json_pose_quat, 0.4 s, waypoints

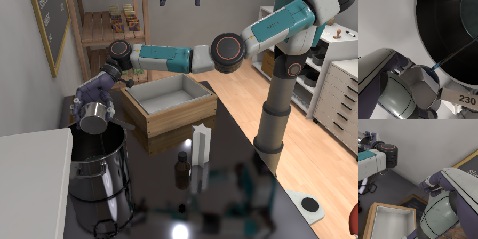R 448 58 509, 0 0 -100, 100 0 0, 93, tips 15 -10 122, 21 103 119, 4 105 123, -13 105 119, -28 101 98. L 717 351 266, -10 90 -42, -97 2 26, 72, tips 15 -4 123, 23 -96 121, 4 -86 123, -12 -82 119, -27 -83 106. Camera 546 1017 718, -8 -82 -57, -100 10 0
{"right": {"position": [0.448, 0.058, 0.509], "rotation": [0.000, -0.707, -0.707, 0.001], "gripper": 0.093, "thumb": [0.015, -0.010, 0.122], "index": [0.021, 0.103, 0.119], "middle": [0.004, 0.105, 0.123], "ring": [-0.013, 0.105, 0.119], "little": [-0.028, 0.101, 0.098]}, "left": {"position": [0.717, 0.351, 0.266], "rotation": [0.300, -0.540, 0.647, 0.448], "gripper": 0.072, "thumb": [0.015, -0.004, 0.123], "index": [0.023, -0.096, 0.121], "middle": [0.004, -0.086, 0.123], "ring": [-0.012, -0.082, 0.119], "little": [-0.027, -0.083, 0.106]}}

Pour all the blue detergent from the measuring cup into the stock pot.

{"left": {"position": [0.720, 0.343, 0.270], "rotation": [0.390, -0.466, 0.616, 0.502], "gripper": 0.057, "thumb": [0.017, -0.041, 0.115], "index": [0.021, -0.070, 0.124], "middle": [0.005, -0.076, 0.122], "little": [-0.027, -0.085, 0.105]}}
